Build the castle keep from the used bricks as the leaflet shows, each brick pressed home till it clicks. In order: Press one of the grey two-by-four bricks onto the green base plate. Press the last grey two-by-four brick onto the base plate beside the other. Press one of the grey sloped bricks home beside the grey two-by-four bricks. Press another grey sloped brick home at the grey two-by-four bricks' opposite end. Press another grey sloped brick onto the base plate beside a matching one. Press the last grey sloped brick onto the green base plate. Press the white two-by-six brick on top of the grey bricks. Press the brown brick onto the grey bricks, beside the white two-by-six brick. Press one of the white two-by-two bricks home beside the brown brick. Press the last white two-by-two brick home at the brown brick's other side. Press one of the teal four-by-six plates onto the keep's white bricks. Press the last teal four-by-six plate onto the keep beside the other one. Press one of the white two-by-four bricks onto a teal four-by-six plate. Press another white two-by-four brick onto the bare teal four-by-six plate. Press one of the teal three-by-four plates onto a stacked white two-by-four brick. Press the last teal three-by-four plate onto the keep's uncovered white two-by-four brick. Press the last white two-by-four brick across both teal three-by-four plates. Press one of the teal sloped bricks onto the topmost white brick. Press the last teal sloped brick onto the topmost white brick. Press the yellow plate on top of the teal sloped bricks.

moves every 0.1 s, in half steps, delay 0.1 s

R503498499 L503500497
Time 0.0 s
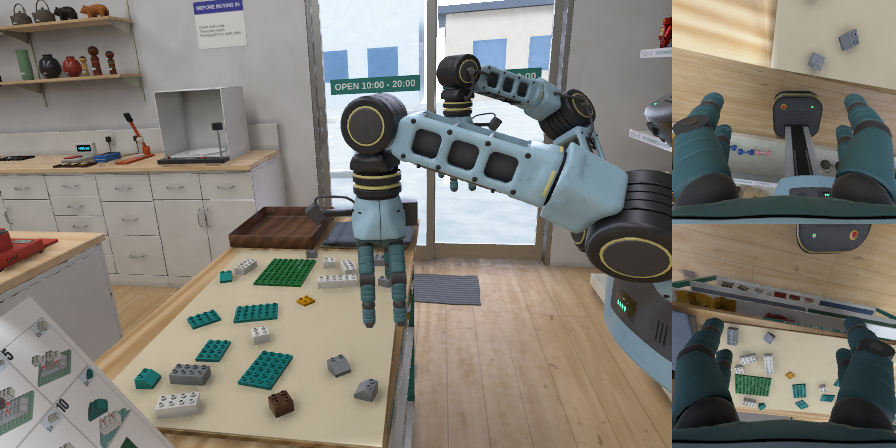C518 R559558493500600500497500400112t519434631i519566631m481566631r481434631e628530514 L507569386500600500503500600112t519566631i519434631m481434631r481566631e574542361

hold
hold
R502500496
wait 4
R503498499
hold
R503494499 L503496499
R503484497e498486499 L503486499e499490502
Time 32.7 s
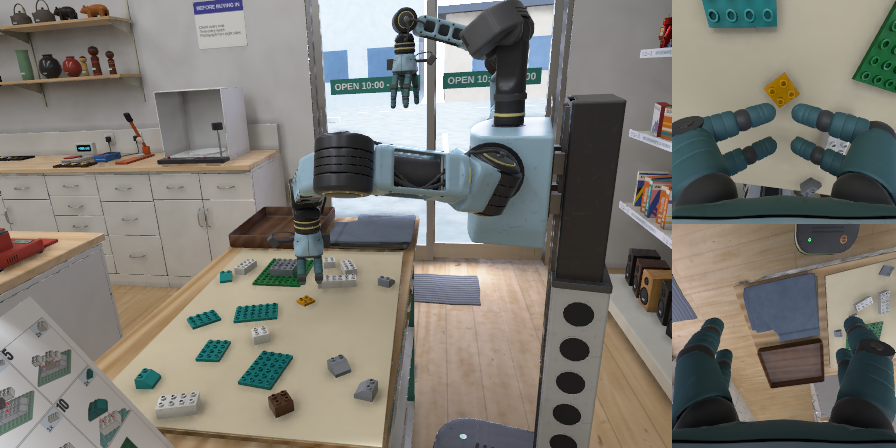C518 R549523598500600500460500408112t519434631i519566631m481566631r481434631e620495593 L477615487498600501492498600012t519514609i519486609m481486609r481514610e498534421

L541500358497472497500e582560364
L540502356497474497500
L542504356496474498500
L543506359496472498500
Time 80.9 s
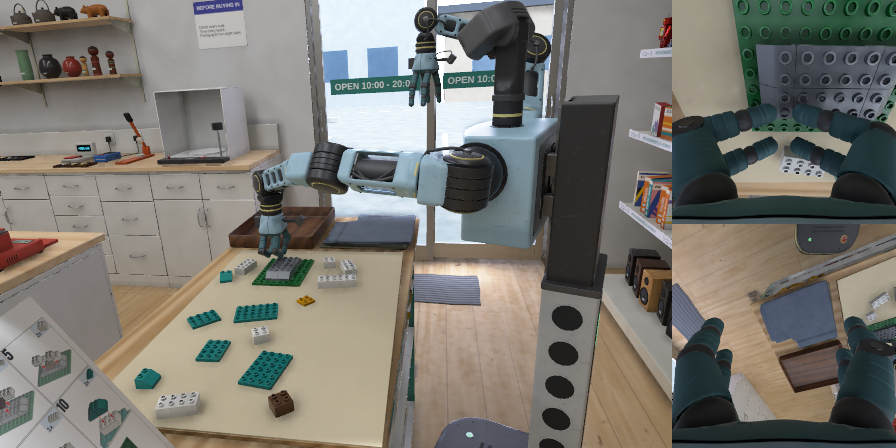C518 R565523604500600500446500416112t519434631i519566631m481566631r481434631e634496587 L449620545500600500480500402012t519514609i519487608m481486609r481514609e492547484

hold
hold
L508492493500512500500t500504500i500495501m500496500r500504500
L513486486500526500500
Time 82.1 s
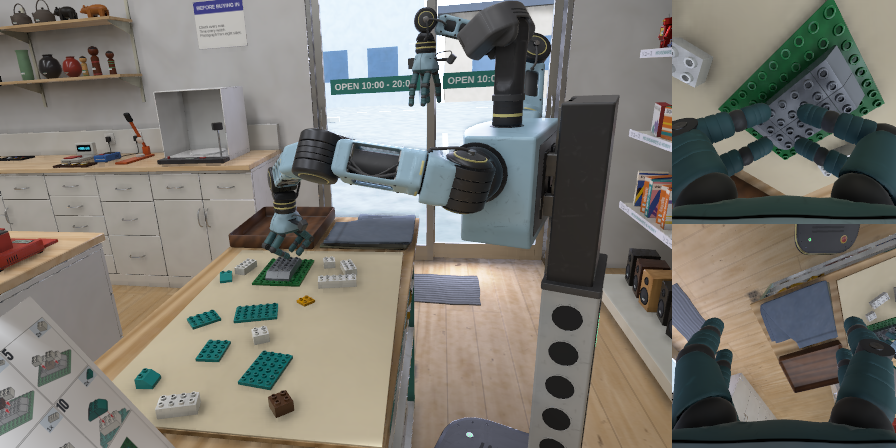C518 R565523604500600500446500416112t519434631i519566631m481566631r481434631e634496587 L460617535499600500416500445020t519518609i519482609m481482609r481518609e487538468

L544496463500584500500
L544494463498584499500e496486461
L544496463498584499500e497488463
L544496463498584499500e497492463
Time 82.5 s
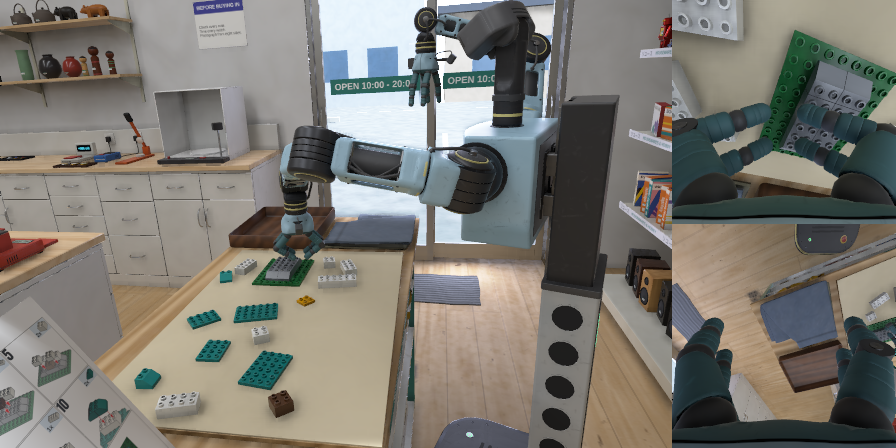C518 R565523604500600500446500416112t519434631i519566631m481566631r481434631e634495587 L469616528499600500400499501020t519518609i519482609m481482609r481518609e485534458

L542498462499584497500e498496462
L543498465499584497500
L543500465498584499500
L543500465500584500500
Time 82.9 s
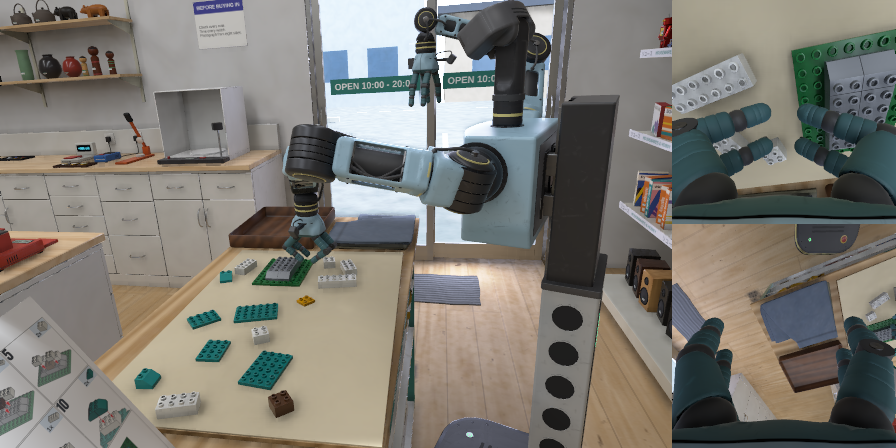C518 R565523604500600500446500416112t519434631i519566631m481566631r481434631e634495587 L475616523500600500410500544020t519518609i519482609m481482609r481518609e485534453

L542502462500584500500
L544502463499584497500
L544502463498582499500
L543502465498582499500e503498470
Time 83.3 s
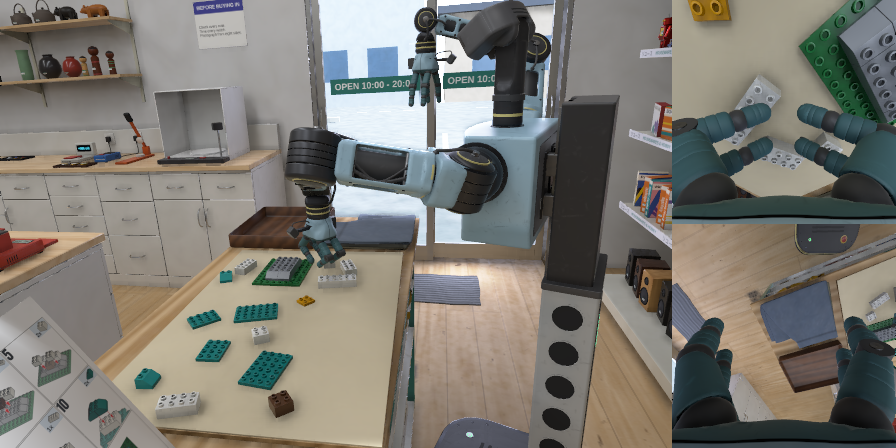C518 R565523604500600500446500416112t519434631i519566631m481566631r481434631e634495587 L483616516500600500449500586020t519518609i519482609m481482609r481518609e485534444

L540504466500578500500e504498473
L536504470500570500500
L529504476498556499500
L522504481498540499500
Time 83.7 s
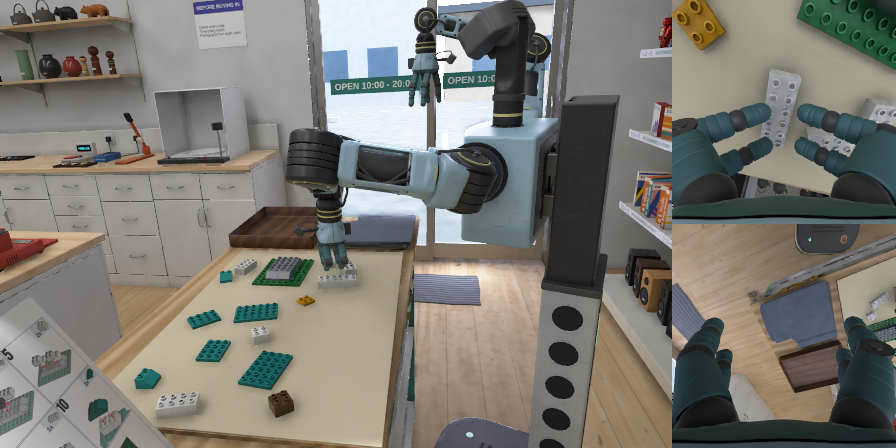C518 R565523604500600500446500416112t519434631i519566631m481566631r481434631e634495587 L490617511499600500491500600020t519518609i519482609m481482609r481518609e486534440

L514502489499524497500
hold
hold
L501500498
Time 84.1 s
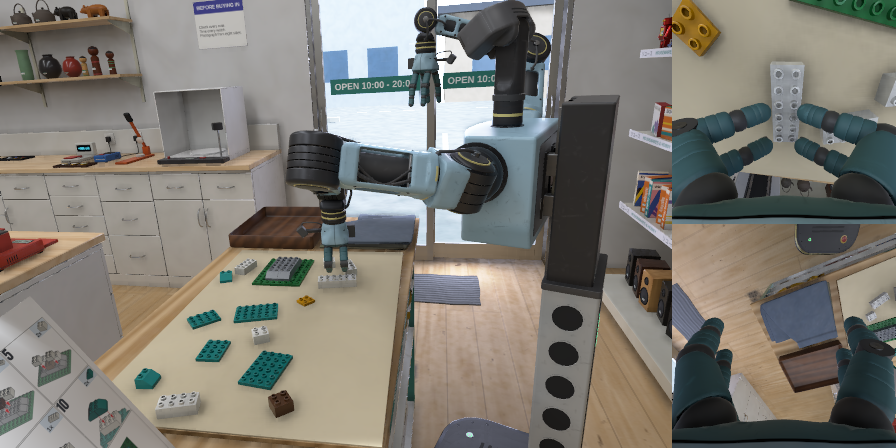C518 R565523604500600500446500416112t519434631i519566631m481566631r481434631e634495587 L491617510500600500501500600020t519518609i519482609m481482609r481518609e486534439

hold
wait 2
L500510500
L499518502
L499526502
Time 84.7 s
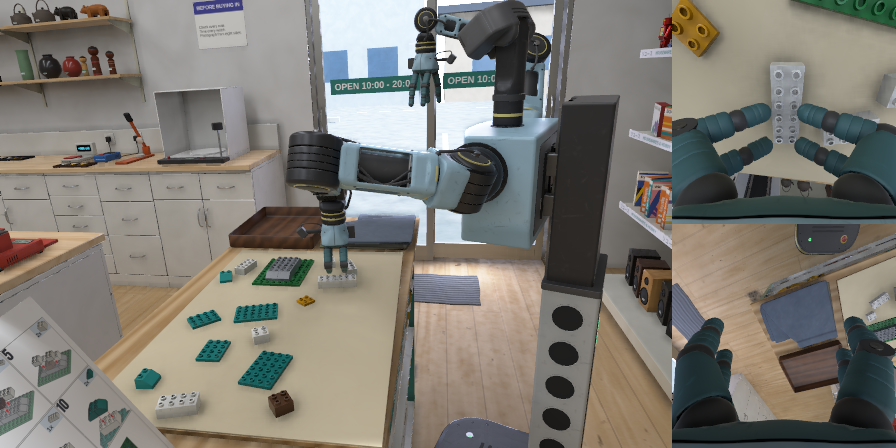C518 R565523604500600500446500416112t519434631i519566631m481566631r481434631e634495587 L491618510500600500501500600020t519518609i519482609m481482609r481518609e486535439

L499526502
L502522501
L502516501
hold
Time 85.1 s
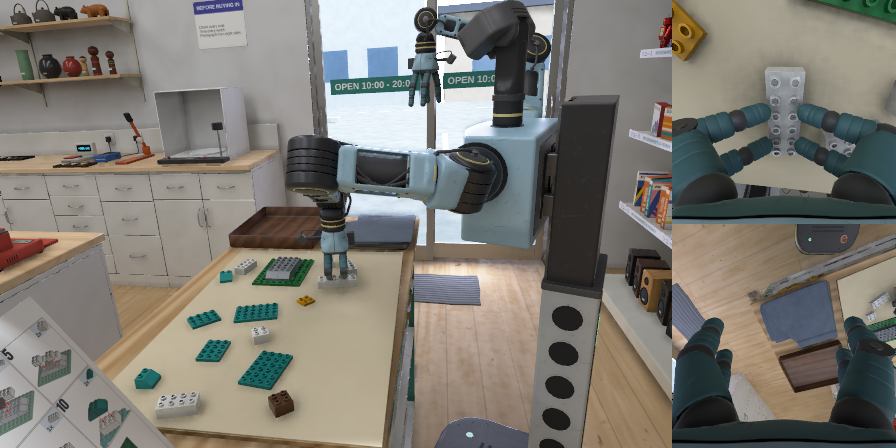C518 R565523604500600500446500416112t519434631i519566631m481566631r481434631e634495587 L491623510501600500501500600020t519518609i519482609m481482609r481518609e485537440

hold
hold
Lt500495500i500505500m500505500r500495500
hold
Lt500495500i500501500m500500499r500499500
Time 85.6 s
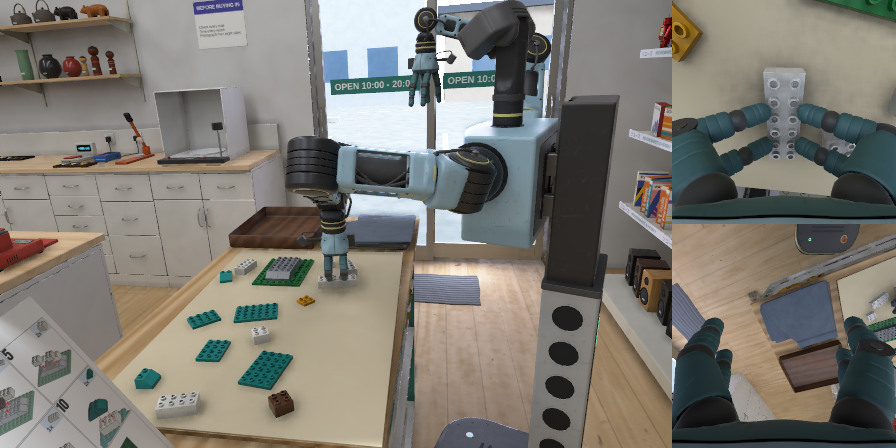C518 R565523604500600500446500416112t519434631i519566631m481566631r481434631e634495587 L491623510500600500501500600019t519517609i519482609m481482609r481517609e485537441

Lt500499499i500503498m500501499r500499499
Lt500498497i500505496m500503497r500496497
hold
Lt500497499i500505498m500505498r500495498
